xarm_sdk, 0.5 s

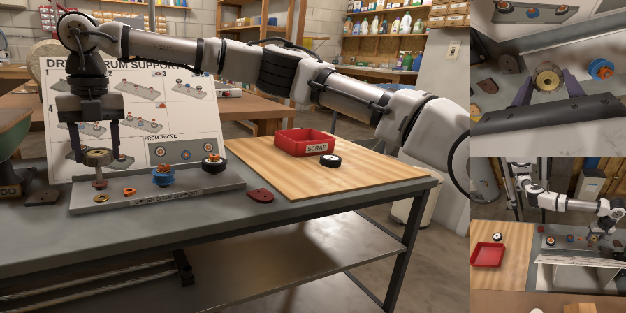R 698 456 893, 0 0 -100, -2 -100 0, 57. Base. Camera 83 455 1105, 84 -42 -35, -43 -90 4
arm.set_servo_cartesian([697.9, 455.8, 892.9, 179.9, 0.0, -1.2])
arm.set_gripper_position(439)
base.move(0.0, 0.0, 0.0)

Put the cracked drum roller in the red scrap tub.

arm.set_servo_cartesian([713.8, 351.1, 905.6, 179.8, 0.0, -1.3])
arm.set_gripper_position(362)
base.move(0.1, 0.0, 0.0)
